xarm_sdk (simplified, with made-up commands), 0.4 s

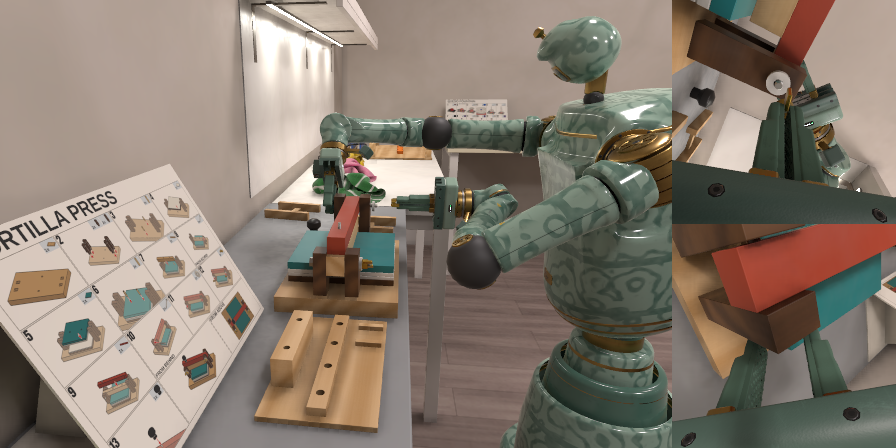R 665 8 121, 0 64 -76, -1 76 64, 30. L 497 2 129, 100 1 -1, 1 23 97, 3. Base. Camera 499 1071 397, 13 -95 -29, -99 -14 -1
right.set_servo_cartesian([664.7, 8.2, 120.8, 139.9, 0.1, -179.6])
right.set_gripper_position(229)
left.set_servo_cartesian([497.3, 2.1, 129.5, 90.5, 13.1, 90.4])
left.set_gripper_position(22)
base.move(0.0, 0.0, 0.0)

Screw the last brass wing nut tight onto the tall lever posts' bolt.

right.set_servo_cartesian([664.4, 7.9, 120.9, 139.9, 0.1, -179.5])
right.set_gripper_position(0)
left.set_gripper_position(0)
base.move(0.0, -0.2, 0.0)
